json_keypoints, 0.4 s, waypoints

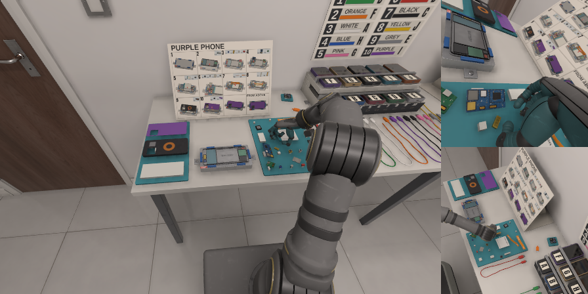R 492 -104 36, -14 11 -98, 73 68 -2, 15, tips 14 20 90, 14 56 91, 5 37 62. Base. Head -5 48. Camera 18 151 557, 67 -6 -74, -9 -100 0
{"arm": {"points": [508.2, -117.4, 154.3, 479.1, -115.7, 36.6, 504.3, -92.1, 35.8], "thumb": [14.1, 19.5, 90.0], "index": [14.4, 56.4, 90.9], "middle": [5.5, 36.8, 61.8]}, "base": [0.0, 0.0, 0.000], "head": [-0.086, 0.838]}

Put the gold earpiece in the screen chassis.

{"arm": {"points": [509.5, -122.4, 144.4, 479.9, -121.1, 26.9, 504.4, -97.5, 25.9], "thumb": [13.8, 20.6, 90.8], "index": [14.4, 58.4, 91.9], "middle": [5.4, 37.2, 62.3]}, "base": [0.0, 0.1, 0.000], "head": [-0.088, 0.837]}
